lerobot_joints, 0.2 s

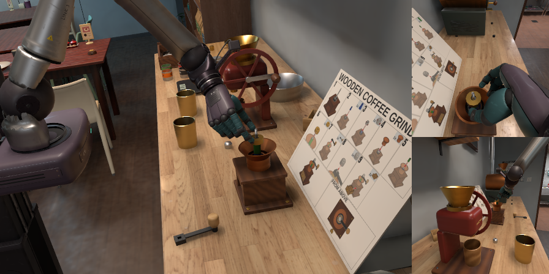R joints -15 34 -3 110 112 -52 3, 553 -55 1094, 56 -16 -81, -28 -96 0, 30, tips 15 16 124, 15 78 125, 6 43 74, -10 40 66, -22 39 59. Torso joints 834. Base. Camera 388 -912 1555, 6 88 -47, 98 -13 -12
{"j1.pos": -15.3, "j2.pos": 34.5, "j3.pos": -3.2, "j4.pos": 109.5, "j5.pos": 112.1, "j6.pos": -52.1, "j7.pos": 3.4, "grip.pos": 31, "thumb_x.pos": 14.7, "thumb_y.pos": 15.8, "thumb_z.pos": 124.1, "index_x.pos": 14.8, "index_y.pos": 78.1, "index_z.pos": 125.0, "middle_x.pos": 6.3, "middle_y.pos": 43.2, "middle_z.pos": 73.8, "ring_x.pos": -9.8, "ring_y.pos": 40.2, "ring_z.pos": 65.8, "little_x.pos": -21.7, "little_y.pos": 39.3, "little_z.pos": 59.1, "t1.pos": 833.5, "forward.pos": 0.0, "left.pos": 0.0, "turn_left.pos": 0.0}

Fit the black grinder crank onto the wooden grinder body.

{"j1.pos": -14.9, "j2.pos": 27.6, "j3.pos": -4.0, "j4.pos": 116.9, "j5.pos": 106.2, "j6.pos": -48.0, "j7.pos": 3.1, "grip.pos": 32, "thumb_x.pos": 14.8, "thumb_y.pos": 15.4, "thumb_z.pos": 124.2, "index_x.pos": 14.9, "index_y.pos": 78.2, "index_z.pos": 124.7, "middle_x.pos": 6.3, "middle_y.pos": 43.2, "middle_z.pos": 74.0, "ring_x.pos": -9.9, "ring_y.pos": 40.2, "ring_z.pos": 65.9, "little_x.pos": -21.5, "little_y.pos": 39.3, "little_z.pos": 59.2, "t1.pos": 833.5, "forward.pos": 0.0, "left.pos": 0.0, "turn_left.pos": 0.0}
